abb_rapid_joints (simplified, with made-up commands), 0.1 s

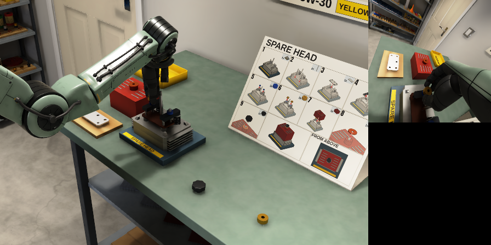R joints -8 36 72 28 -85 -49, 725 201 143, 0 0 -100, 49 87 0, 20, tips 20 37 148, 32 76 150, 8 76 150, -13 51 68. Torso joints 752. Base. Camera 111 -810 785, 49 69 -53, 81 -58 0
MoveAbsJ [-8.0,36.2,72.2,28.5,-84.6,-49.1], v10, fine, tool0;
g_MoveTo 20.1;
Set_thumb [20.1,37.0,148.0];
Set_index [31.8,76.4,150.0];
Set_middle [7.6,76.0,149.5];
Set_ring [-13.4,50.9,67.7];
Set_torso [752.1];
Set_base [0.0,0.0,0.0];

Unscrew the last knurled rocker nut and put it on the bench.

MoveAbsJ [-10.4,31.6,80.2,19.0,-80.1,-30.3], v400, fine, tool0;
g_MoveTo 25.8;
Set_thumb [20.1,33.4,148.0];
Set_index [31.8,79.4,149.5];
Set_middle [7.6,79.5,149.5];
Set_ring [-13.3,51.0,67.6];
